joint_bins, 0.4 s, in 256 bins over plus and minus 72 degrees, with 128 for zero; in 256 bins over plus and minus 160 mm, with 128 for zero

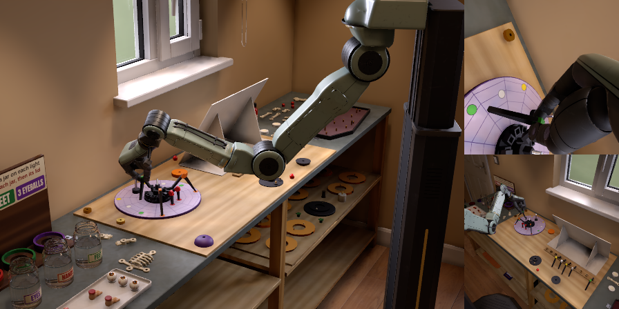R joints -8 36 80 -35 -91 4, 742 -39 124, -20 -44 -88, 96 -27 -8, 0, tips 20 46 148, 22 68 150, 8 54 76, -14 52 67. Torso joints 584. Base. Camera 281 1857 979, 9 -92 -37, -100 -10 1

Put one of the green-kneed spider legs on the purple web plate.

128 126 126 127 131 130 0 128 128 128 128 128 128 128 128 128 128 128 128 128 128 128 128
